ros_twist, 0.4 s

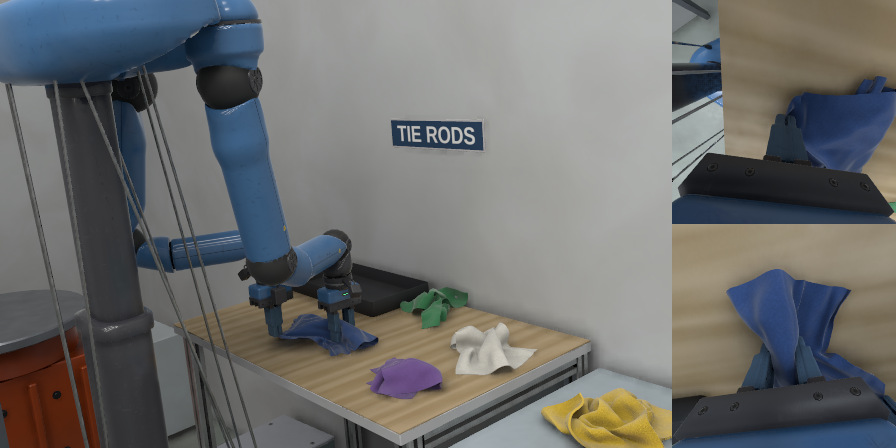R 421 -17 878, -1 1 -100, -100 1 1, 31. L 299 89 901, 0 0 -100, 100 0 0, 2. Base. Camera -632 -1452 1544, 58 78 -22, 79 -61 -9

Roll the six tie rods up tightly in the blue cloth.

right_twist: {linear: {x: 0.000, y: 0.000, z: 0.000}, angular: {x: 0.00, y: 0.00, z: 0.00}}
right_gripper: {position: 0.026}
left_twist: {linear: {x: 0.001, y: -0.001, z: -0.040}, angular: {x: 0.00, y: 0.00, z: 0.00}}
left_gripper: {position: 0.004}
cmd_vel: {linear: {x: 0.000, y: 0.000}, angular: {z: 0.000}}
